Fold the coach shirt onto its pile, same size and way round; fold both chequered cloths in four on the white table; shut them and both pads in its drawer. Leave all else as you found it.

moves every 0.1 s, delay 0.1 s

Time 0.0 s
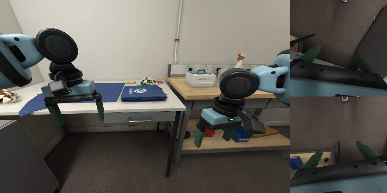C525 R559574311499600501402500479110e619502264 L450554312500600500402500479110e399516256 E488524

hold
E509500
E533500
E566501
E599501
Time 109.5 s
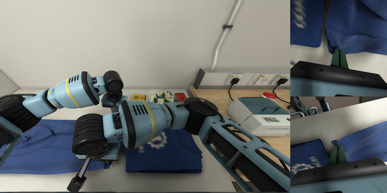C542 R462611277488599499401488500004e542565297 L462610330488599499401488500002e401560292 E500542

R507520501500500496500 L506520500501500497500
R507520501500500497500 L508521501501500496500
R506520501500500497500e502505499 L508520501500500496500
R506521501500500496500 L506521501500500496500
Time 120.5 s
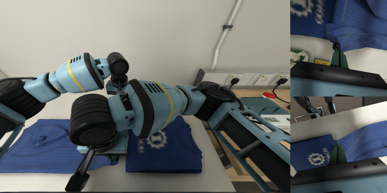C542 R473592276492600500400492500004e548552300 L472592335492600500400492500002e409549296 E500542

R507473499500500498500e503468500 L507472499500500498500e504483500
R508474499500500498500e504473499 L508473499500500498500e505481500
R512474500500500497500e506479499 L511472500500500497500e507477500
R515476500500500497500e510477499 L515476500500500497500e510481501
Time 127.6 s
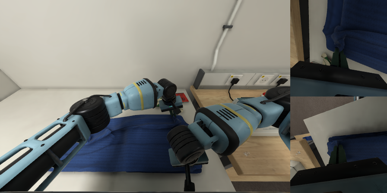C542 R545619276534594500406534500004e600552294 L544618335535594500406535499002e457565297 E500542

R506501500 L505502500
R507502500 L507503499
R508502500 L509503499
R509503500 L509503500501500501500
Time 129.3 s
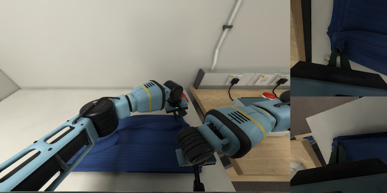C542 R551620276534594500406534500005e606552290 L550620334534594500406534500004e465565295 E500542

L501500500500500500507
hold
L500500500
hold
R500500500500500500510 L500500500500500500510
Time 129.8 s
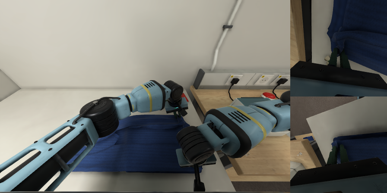C542 R552620276534594500406534500011e607552290 L551620334534594500406534500010e465565295 E500542

R500499500
R502494500500500500518 L502494500500500500508
R505487500 L505486500e504489501
R504482500500500500504 L504481500499500500504
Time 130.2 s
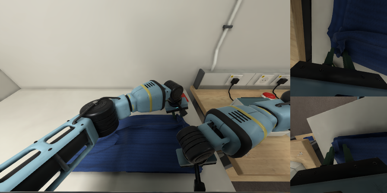C542 R552619276534594500406534500029e607551289 L551619334534594500406534500028e465565295 E500542

R498482500500500501500 L498482499499500501500
R493482501500500502504 L491482499500500502504
R490482502499500503500 L488482498500500503500
R489483502499500503500 L489483498500500503500
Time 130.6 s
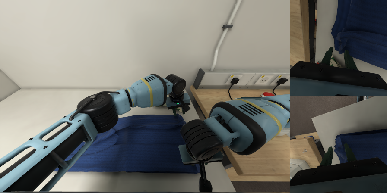C542 R551611276532595500405532500037e608546289 L550611334532595500405532500036e464560296 E500542

R491486501500500502500 L491485498500500503500
R493489501500500502503 L493488499500500502504
R495491501 L494492499
R497495500500500501500 L496495499499500501500
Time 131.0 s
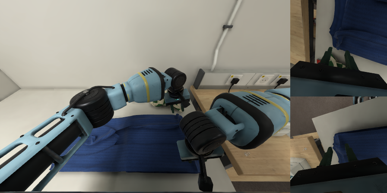C542 R547605277529596500404529499040e607543290 L546605333529596500404529500040e461556298 E500542

hold
hold
R500500500
hold
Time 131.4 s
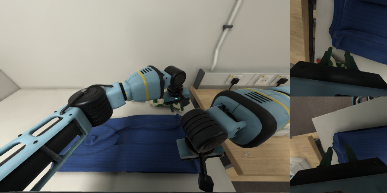C542 R547604277528596500404528499040e607542290 L545603333528596499404528499040e461555298 E500542

B500501500
B500504500
B500509500
B500515500
B500520500
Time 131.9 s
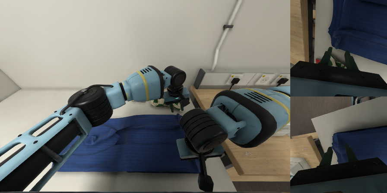C542 R546604277528596500404528499040e606542290 L545604333528596499404528499040e460555298 E500542

B500524500
B500528500
B500531500
B501533500
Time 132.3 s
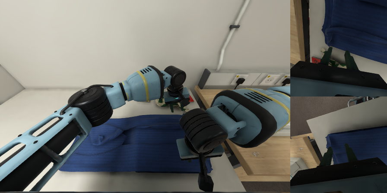C542 R547604277528596500404528499040e606542290 L545604333528596499404528499040e461555298 E500542

B501535500
B500537500
B500537500
B500537500
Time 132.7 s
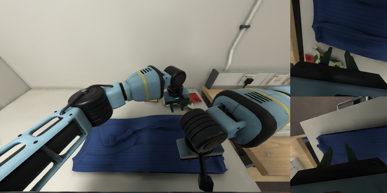C542 R547604277528596499404528499040e605542289 L545604333528596499404528499040e459555298 E500542

B500537500
B500535500
B501533499
B501530499
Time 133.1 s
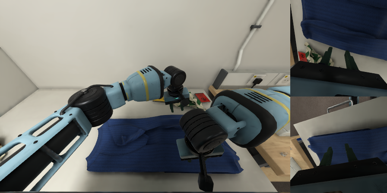C542 R547603277528596500404528499040e607542290 L545604333528596499404528499040e461555298 E500542

B500527500
B500523500
B500518500
L501500500 B500513500
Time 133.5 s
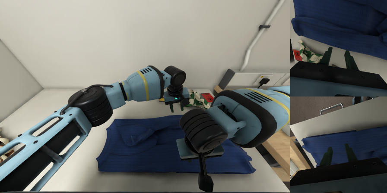C542 R547603277528596500404528499040e607542290 L545603333528596499404528499040e461555298 E500542

B500508500
hold
hold
hold
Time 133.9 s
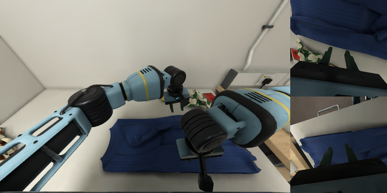C542 R547603277528596500404528499040e607542290 L545603333528596499404528499040e461555298 E500542

R493501500500500501500 L494501500500500501500
R484502500500500502500 L485502500500500502500
R475502500500500502500 L475503500500500502500
R468503500500500503500 L469503500500500503500
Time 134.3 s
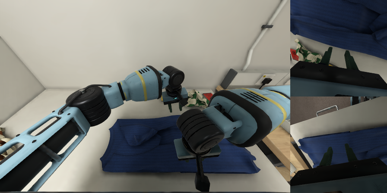C542 R542604277526597500403526499040e601543293 L541604333526597500403526500040e455556299 E500542

R460504500500500505500 L462504500500500504500
R455505500500500505500 L458505500500500505497
R452506500500500506500 L454505500499500506500e464498503
R452505500501500506500 L454505500499500506500e465496502
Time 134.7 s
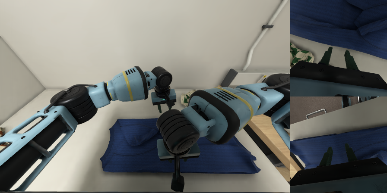C542 R525606277520598499402520499040e585546299 L524606333520598500402520500037e441557301 E500542

R452505500501500506500 L454505500500500506500
R452505499500500506497e460504506 L454505500500500506500
R452505500500500506500 L454504500500500506500
R452505500500500506500 L454504500500500506500
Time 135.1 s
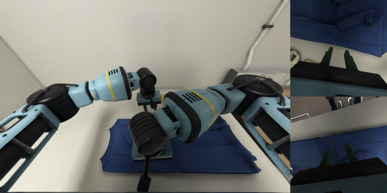C542 R506607276513599500401513500039e572547301 L507607333513599500401513499037e429556301 E500542

R452505500500500506500 L455505500499500505500
R451505500501500506500 L454505500499500505500
R452505500501500506500 L455505500500500505500e470496491
R453506500500500505500 L455506500500500506500e471495491
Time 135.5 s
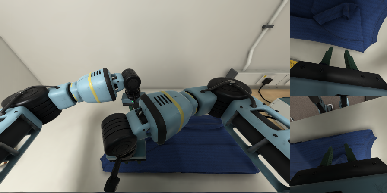C542 R486609276505600500400505500037e555550301 L487609333505600500400505499037e415556298 E500542

R462511500500499503500 L463510500e476500491
R471518500 L471518499
R474519500501500501500 L475518500
R476520500 L476521500
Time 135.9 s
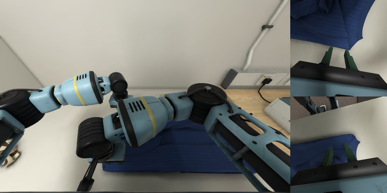C542 R469614277501600500400501499037e542554299 L471614334500600500400500499037e404557294 E500542

R482518500 L481518500
R488518500500500501500 L488517500
R495517500 L495516500
R499516500 L499516500
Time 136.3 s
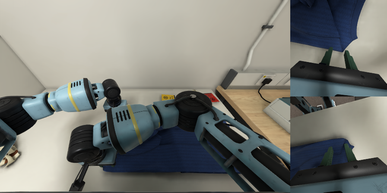C542 R460624276500600500400500499037e534560295 L463623334500600500400500499037e398562290 E500542

R500515500 L500514500
R500513500e500503499 L500512500
R500509500 L500509500
R500506500 L500507500
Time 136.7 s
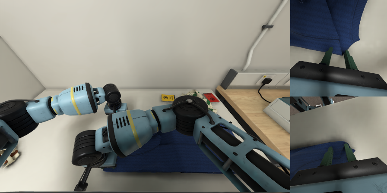C542 R460629276500600500400500499037e534562295 L463628334500600500400500499037e399564290 E500542

R500504500
R500501501500500500497
hold
hold
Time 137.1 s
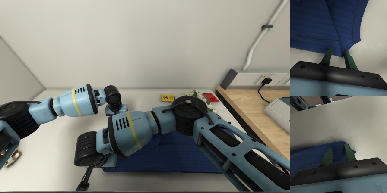C542 R460631277500600500400500499034e534563295 L463630334500600500400500499037e399565290 E500542

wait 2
R500501500 L500501500
L500502500
R499502499 L500503499
R498503499 L500503499
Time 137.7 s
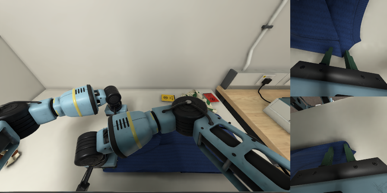C542 R460632277500600500400500499034e534563295 L463631334500600500400500499037e399565290 E500542

R498503500 L500503500
L500502500
R499501500499500500500
L500501500
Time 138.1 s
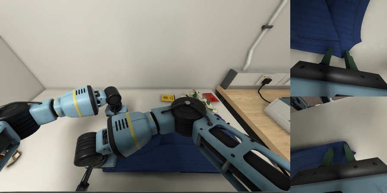C542 R460632277500600500400500499034e533564295 L463632334500600500400500499037e399565290 E500542

hold
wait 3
R500501500 L500501500
R500502500 L500503500
R500503500 L500504500
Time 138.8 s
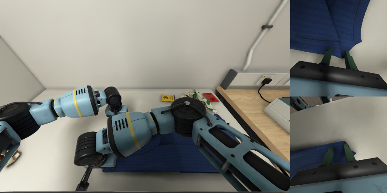C542 R459633277500600499400500499034e533564294 L463632334500600500400500499037e399566290 E500542

R500503500 L500504500
R500503500 L499505500500501501500
hold
R500503500500500500495 L500504500500500501495
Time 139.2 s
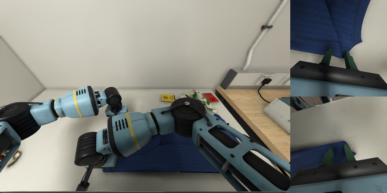C542 R459633277500600500400500500034e533564295 L463633334500600500400500500037e399566290 E500542

R501504500 L501504500
R502504501500500500495 L501504500500500501494
R502503501 L502504500
R502503501500500500494 L501504500499500501495
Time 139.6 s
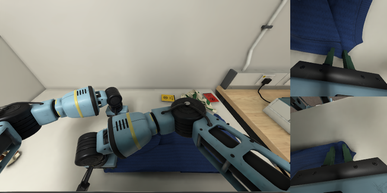C542 R460633277500600500400500499024e533564295 L463633334500600501400500500026e399566290 E500542

R503503501 L502505500
R503504501500500500495 L501504500500500500494
R503504501 L502504499
R503503501500500500496 L501504500500499501495
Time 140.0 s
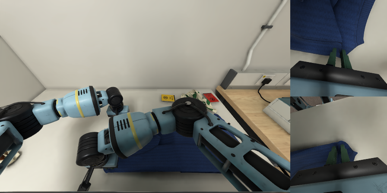C542 R461633277500600500400500499014e534564295 L465632334501600501400501500016e400566291 E500542

R504503501 L501505500
R503504501500500500496 L501505500499500501497
R503504501 L502504500
R503504501 L502505500
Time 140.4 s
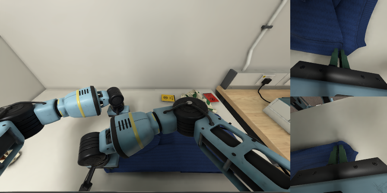C542 R462633277500600500400500499006e535564295 L465632334500600500400500500007e401566291 E500542

R504504501 L503505500500500500495
hold
L501504500
hold
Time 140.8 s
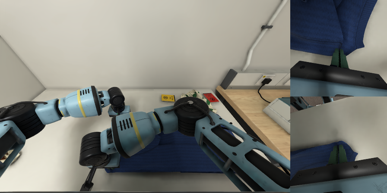C542 R462633277500600500400500499005e536564296 L466632334500600501400500500003e402566292 E500542

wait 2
R502500501 L500501500
R503495501 L501496500
R503489501 L502490500
R504483500501501500500 L503484500
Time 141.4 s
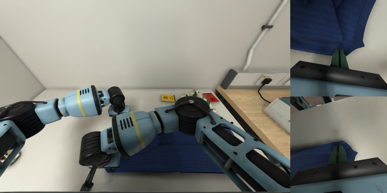C542 R463631277500600499400500499005e536564296 L467631334500600500400500500002e402566291 E500542

R506478500 L504480500499500501500
R508476500500500501500 L506477500499500502500
R509475500500500502500 L508477501500500503500
R510476500500500503500 L509477500500500503500
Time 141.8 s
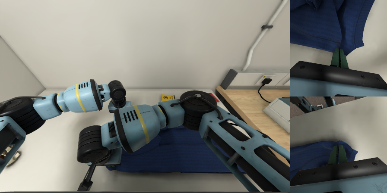C542 R466622277499600500400499500005e539559297 L469622334498600500400498500002e403563293 E500542

R510476499500500503500 L510477500500500503500
R511476500500500503500 L509476500500500503500
R511476499499500503500e516486505 L509477500500500503500
R511476499499500503500 L509477500500500503500e511484506
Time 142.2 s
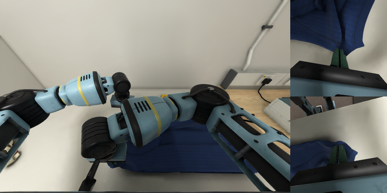C542 R470611277494600501400494500005e546555300 L473612334493600500400493500002e408558295 E500542

R511476499500500503500 L510478500499500504500
R513477500500500503500 L511478500500500504500
R515479500500500503500 L514480500500500503500
R517480500500500503500 L515481500500500503500
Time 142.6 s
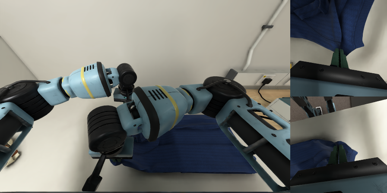C542 R476600276489599500401489500005e553549301 L477602333488599500401488500002e413551298 E500542

R517481499500500503500 L515481500500500503500
R517480499500500503500 L515481500500500503500e519481504
R517480499500500503500 L515481500500500503500e519476503
R517480500499500503500 L514481500500500503500e519478502
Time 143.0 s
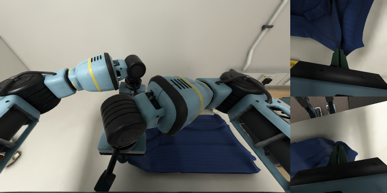C542 R483592276484599501401484500005e562545302 L484594333484599500401484500002e421545300 E500542

R515483499499500502500 L513484500500500503500e518481501
R512485499500500502500 L511486500500500502500e515481500
R509489500 L508490500500500502500e512486499
R507492500500500501500 L505492500
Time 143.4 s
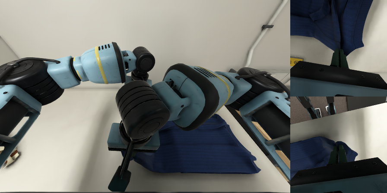C542 R489584276480598501402480500005e570542301 L489587333480598500402480500002e429536300 E500542

L503496500
hold
hold
hold
